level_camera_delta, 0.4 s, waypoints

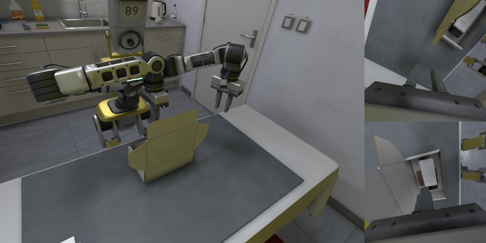R -62 431 585, 5 100 -7, -56 8 83, 0. L 190 401 660, 0 100 0, -79 0 61, 30. Base. Camera 1412, 5 59 80, 100 -8 0

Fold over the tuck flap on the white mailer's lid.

R515416458495500497501 L500500500 B500500500
